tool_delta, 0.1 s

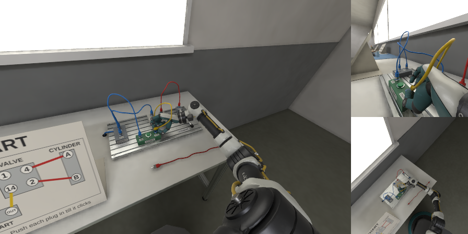R -72 506 480, -61 65 -45, -79 -46 41, 11, tips 17 28 106, 18 64 107, 6 44 74, -10 40 66, -22 39 59. Base. Head -41 36. Camera 565, 5 65 76, 100 -7 0

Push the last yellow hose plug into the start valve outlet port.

R495498494500500500493t501506498i501495498m500500499r500500499l501500499 B500500500
